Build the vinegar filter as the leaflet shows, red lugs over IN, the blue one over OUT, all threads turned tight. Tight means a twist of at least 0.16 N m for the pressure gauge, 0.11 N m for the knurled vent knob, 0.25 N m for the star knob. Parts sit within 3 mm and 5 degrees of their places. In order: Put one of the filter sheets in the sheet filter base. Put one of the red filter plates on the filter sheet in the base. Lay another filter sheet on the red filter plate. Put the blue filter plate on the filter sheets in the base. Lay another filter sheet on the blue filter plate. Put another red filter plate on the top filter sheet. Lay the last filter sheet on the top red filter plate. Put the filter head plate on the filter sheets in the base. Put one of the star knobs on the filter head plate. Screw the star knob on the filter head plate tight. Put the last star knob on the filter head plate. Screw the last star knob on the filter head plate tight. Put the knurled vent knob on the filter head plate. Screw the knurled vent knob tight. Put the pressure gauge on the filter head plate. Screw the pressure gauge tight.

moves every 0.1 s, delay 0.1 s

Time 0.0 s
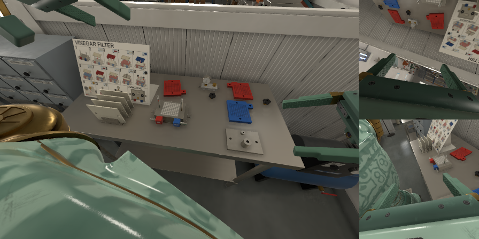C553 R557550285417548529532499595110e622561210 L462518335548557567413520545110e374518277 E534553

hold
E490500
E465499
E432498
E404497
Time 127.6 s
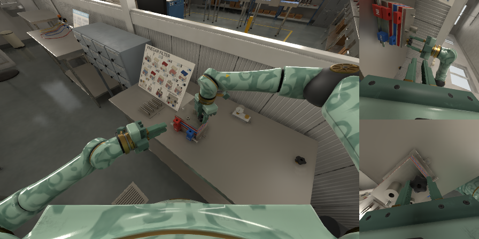C552 R529617342500600500540500408037e586540305 L487594315581518556508402519013e386593240 E500552

R500500500500508500500
R500500500500511500500
R500500500500511500500
R500500500500508500500
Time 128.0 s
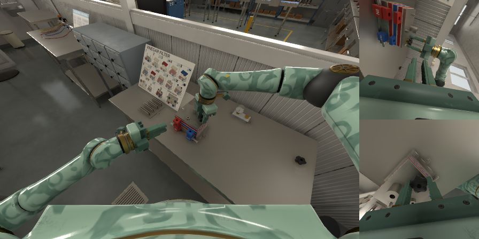C552 R529617342500600500533500405037e586541304 L487594315581518556508402519013e386593240 E500552

hold
hold
R500500500500501500516
hold
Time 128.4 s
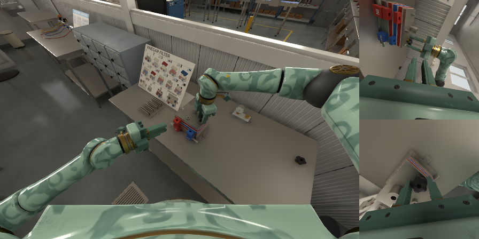C552 R529617342500600500527500404037e586541304 L487594315581518556508402519013e386593240 E500552

hold
hold
hold
hold
R500494499500500500508
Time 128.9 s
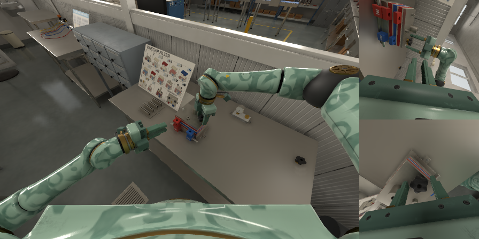C552 R529617342500600500526500404053e586541304 L487594315581518556508402519013e386593240 E500552

R501489499
R508483497500498500500
R517481493500495500500
R531482489500492500500
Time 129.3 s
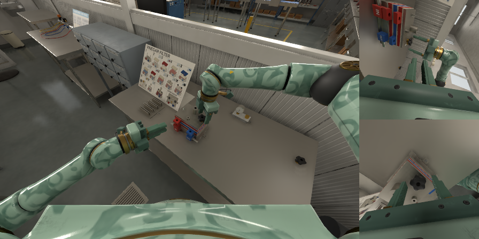C552 R531612342500600500528500404061e588539304 L487594315581518556508402519013e386593240 E500552

R544487485500489500500
R555494481500487500500
R560499479499486500500
R561503478499486500500
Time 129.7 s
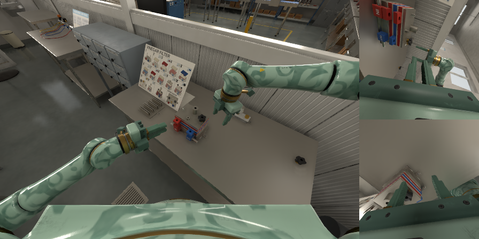C552 R550608335500600501544501410061e604534295 L487594315581518555508402519013e386592240 E500552

R560505478499487499500
R561507478500487499500
R561508479500487500500
R562510478499487500500e529499455
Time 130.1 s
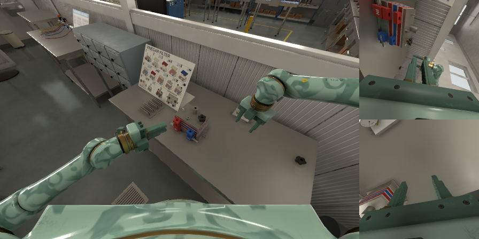C552 R576610325500600501561501421061e623533278 L487594315581518555508402519013e386592240 E500552

R560511479499488499500
R559512479500488499500
R560514479500487499500
R560515480500488499500
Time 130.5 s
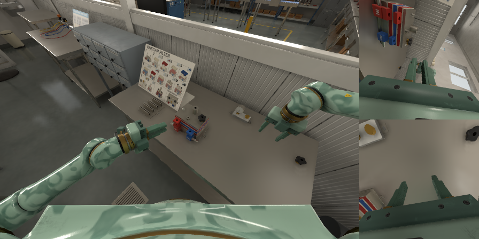C552 R602615316499600501575501434061e633534258 L487594315581518555508402519013e386592240 E500552

R560517479499488500500
R558518480500487500500
R556519481500486499500
R551519482500487499500
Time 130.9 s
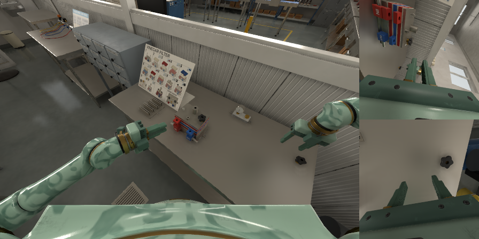C552 R627622307499600500586501449061e637538243 L487594315581518556508402519013e386592240 E500552

R543517485500489499500
R530512490500492499500
R519508494500495499500
R508503497
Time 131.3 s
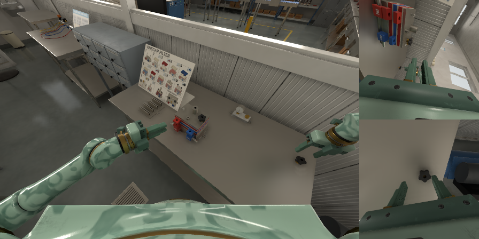C552 R644629301500600500593500462061e638539238 L487594315581518556508402519013e386593240 E500552

R502501499
R500500500500500500500
hold
hold
R500504497500503500500
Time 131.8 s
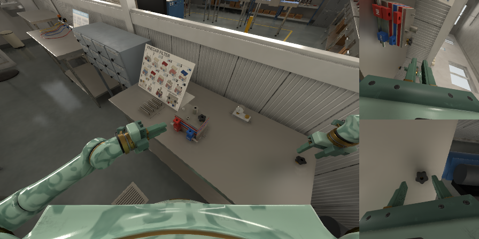C552 R645630301500600500593500463061e638539238 L487594315581518556508402519013e386593240 E500552

R500510495500506500500
R500519493501509500500
R500525492501510500500
R500524495500507500500
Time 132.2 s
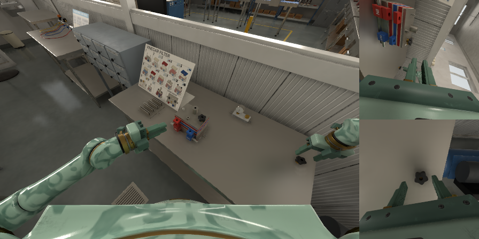C552 R645634299500600500590500456061e638540239 L487594315581518556508402519013e386593240 E500552

R500520498500503500500
R500513499
R500507499
R500503500
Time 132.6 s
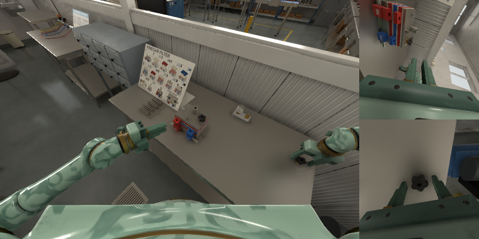C552 R645643297500600500587500450061e637541243 L487594315581518556508402519013e386593240 E500552

hold
hold
R500499499500500500460
R500499499500500500460
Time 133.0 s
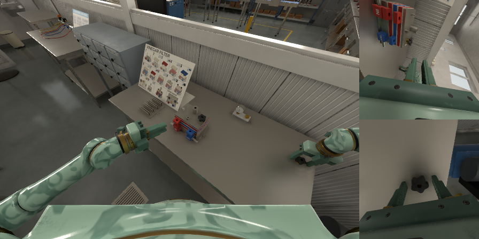C552 R645644298500600500587500450061e637541244 L487594315581518556508402519013e386593240 E500552

R500500500500500500460
R499500500500500500490
R499500500500500500490
R500500500500500500490
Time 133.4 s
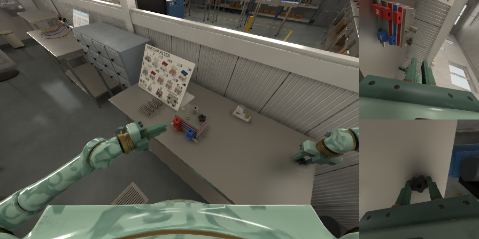C552 R645644297500600500587500450037e637541244 L487594315581518556508402519013e386593240 E500552

hold
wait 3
R500496500
R500492500
R496485502500496500500
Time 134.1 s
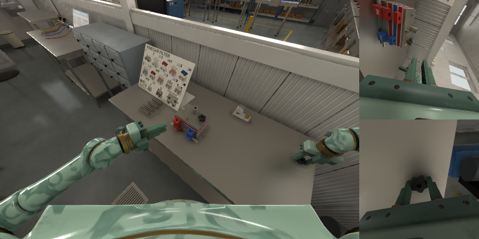C552 R645643297500600500587500450037e637541243 L487594315581518556508402519013e386593240 E500552

R489479505500491500500
R478475510500483500500
R468473516500474500500
R458474520500467500500
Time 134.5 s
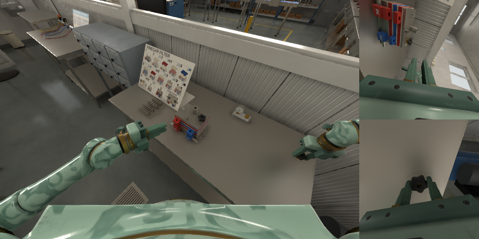C552 R639634301500600500595500468037e638540240 L487594315581518556508402519013e386593240 E500552

R450475524500463500500
R446477526500462500500
R446478525499463501500
R446479526499464501500
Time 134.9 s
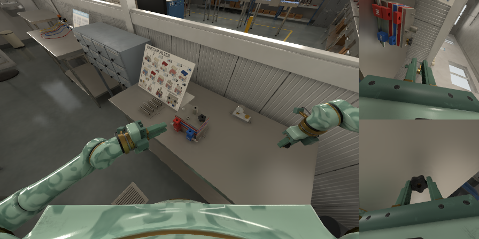C552 R617623312501600501598499522037e637539247 L487594315581518556508402519013e386593240 E500552

R446480526500466501500
R446481526500466500500
R446482525500466500500e480489542
R445483526500466501500e474487545
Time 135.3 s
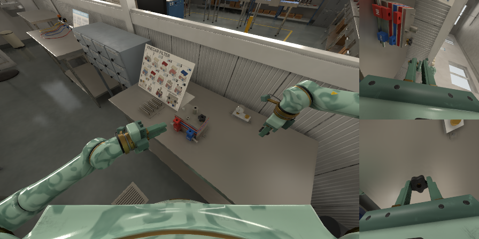C552 R594615323501600500573500568037e631536263 L487594315581518556508402519013e386593240 E500552

R445484526500467501500
R445484526500467500500
R445484527501466500500
R444485527501466501500
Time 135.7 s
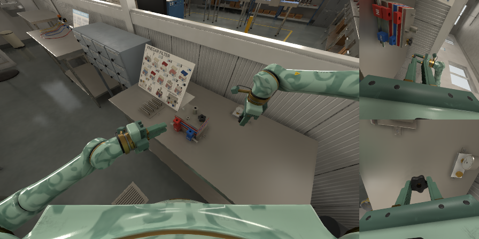C552 R570608335501600500531500595037e618531282 L487594315581518556508402519013e386593240 E500552

R444487527500466501500
R444488527500465500500
R444488527501464500500
R444490527501463501500
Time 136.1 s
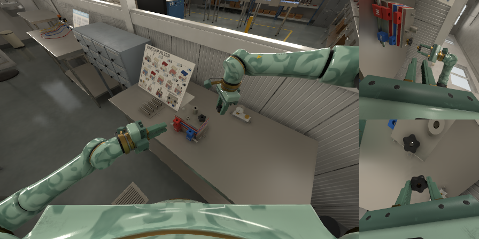C552 R546603347501600499479501598037e599528298 L487594315581518556508402519013e386593240 E500552

R444491527500462501500
R445493527501461500500
R448495526501461500500
R457500521501466500500
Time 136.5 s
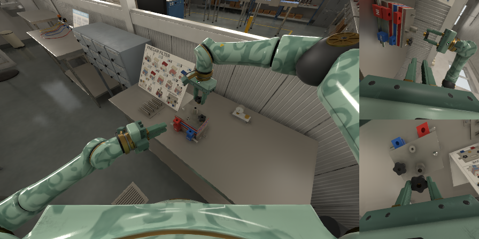C552 R522599358500600500429501570037e574528307 L487594315581518556508402519013e386593240 E500552

R466506517501472501500
R479512512501481501500
R489515507501489500500
R496513504
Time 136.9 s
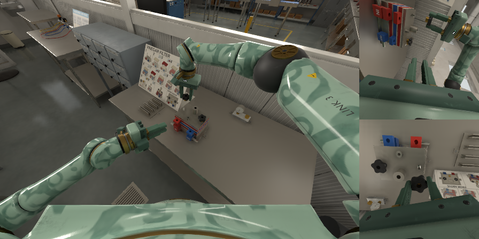C552 R508602365500600500408500540037e553533309 L487594315581518556508402519013e386593240 E500552

R500509501
R501504500500500500500
hold
hold
